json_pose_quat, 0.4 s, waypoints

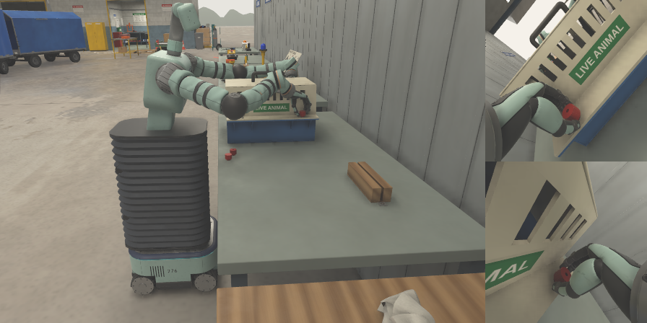R 624 -151 145, 23 8 -97, 91 34 24, 24, tips 12 20 104, 18 57 106, 3 57 106. L 630 184 145, -3 -23 -97, 12 96 -24, 24, tips 13 -20 104, 19 -58 106, 3 -55 105. Base. Camera 284 -1614 507, 5 93 -37, 100 -6 -2
{"right": {"position": [0.624, -0.151, 0.145], "rotation": [0.070, 0.568, 0.814, 0.097], "gripper": 0.024, "thumb": [0.012, 0.020, 0.104], "index": [0.018, 0.057, 0.106], "middle": [0.003, 0.057, 0.106]}, "left": {"position": [0.630, 0.184, 0.145], "rotation": [0.009, -0.063, -0.991, 0.118], "gripper": 0.024, "thumb": [0.013, -0.020, 0.104], "index": [0.019, -0.058, 0.106], "middle": [0.003, -0.055, 0.105]}, "base": [0.000, 0.000, 0.000]}

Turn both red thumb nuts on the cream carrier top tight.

{"right": {"position": [0.623, -0.152, 0.145], "rotation": [0.036, 0.290, 0.951, 0.107], "gripper": 0.031, "thumb": [0.012, 0.017, 0.104], "index": [0.017, 0.060, 0.106], "middle": [0.004, 0.061, 0.105]}, "left": {"position": [0.628, 0.186, 0.146], "rotation": [-0.030, 0.250, -0.961, 0.113], "gripper": 0.030, "thumb": [0.013, -0.018, 0.104], "index": [0.019, -0.062, 0.106], "middle": [0.003, -0.059, 0.105]}}
